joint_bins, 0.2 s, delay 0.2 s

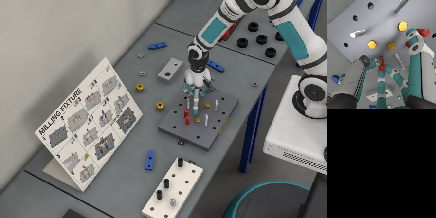R joints 7 34 119 0 27 -9, 510 -58 77, 0 0 -100, 100 3 0, 10, tips 0 -12 144, 89 -29 145, 8 11 145, -8 11 144, -100 -33 140. Torso joints 772. Base. Camera 43 1153 1497, 30 -58 -76, -90 -43 -2

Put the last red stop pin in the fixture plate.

128 130 128 128 126 128 0 128 128 128 128 128 128 128 128 128 128 128 128 128 128 128 128 128 128 128
